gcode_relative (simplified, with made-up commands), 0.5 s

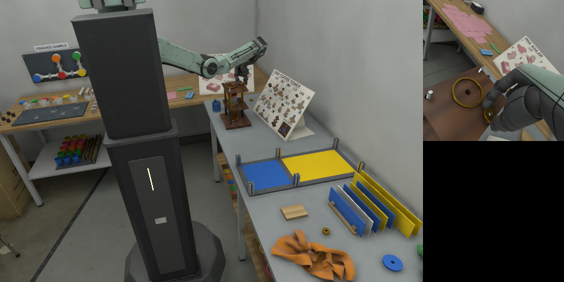R 484 -561 259, 0 0 -100, 94 34 0, 0, tips 4 43 149, 35 68 150, 8 54 84, -13 51 75. Base. Camera -1051 -116 885, 83 -13 -54, -19 -98 -7

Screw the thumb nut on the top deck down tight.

G91 G1 X0.0 Y0.0 Z0.0 A0.0 B0.0 C0.0 S0.4
M100 (thumb) 7.2 -2.1 -0.9
M100 (index) -6.2 3.8 -0.6
